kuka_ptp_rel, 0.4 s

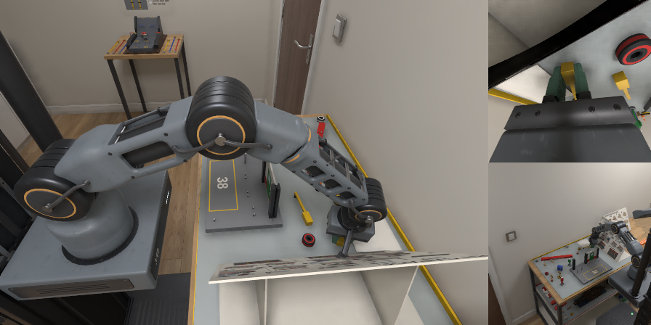R joints 4 59 72 13 47 97, 634 -10 27, 6 16 -98, -94 34 0, 18. Torso joints 572. Base. Camera 347 -345 609, 7 74 -67, 100 -9 1

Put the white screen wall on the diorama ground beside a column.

PTP_REL {A1 -0.14, A2 -0.89, A3 0.37, A4 -0.10, A5 0.56, A6 -0.20}
GRIP(0.4)
